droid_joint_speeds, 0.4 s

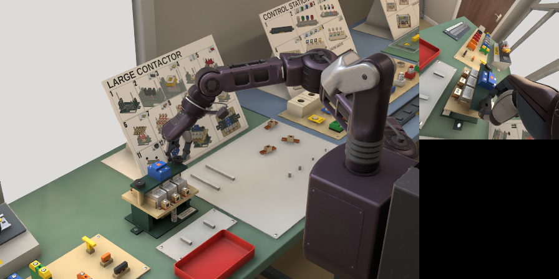R joints 105 31 -104 87 117 -50 -22, 539 -11 135, 0 0 -100, 33 94 0, 10, tips 13 24 104, 13 55 105, 5 37 53, -8 35 48, -18 34 43. Torso joints 607. Base. Camera -394 896 979, 58 -63 -52, -74 -67 -1

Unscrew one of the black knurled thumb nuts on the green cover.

[0.09, 0.03, -0.12, 0.11, -0.07, 0.15, 0.29, 0.87, 0.001, -0.044, 0.013, -0.007, 0.045, 0.014, 0.000, 0.000, 0.000, 0.000, -0.002, 0.001, -0.001, -0.002, 0.000, -0.004, 0.000, 0.000, 0.000]
